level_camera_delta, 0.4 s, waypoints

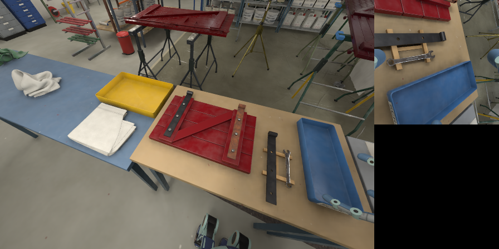R 442 375 76, -8 63 77, 85 -36 39, 137, tips 0 -77 147, 66 38 147, -66 38 147. Base. Camera 582, 0 81 58, 100 0 0

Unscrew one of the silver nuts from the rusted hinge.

R468508553477482479469t500513500i484491500m516491500 B500500500
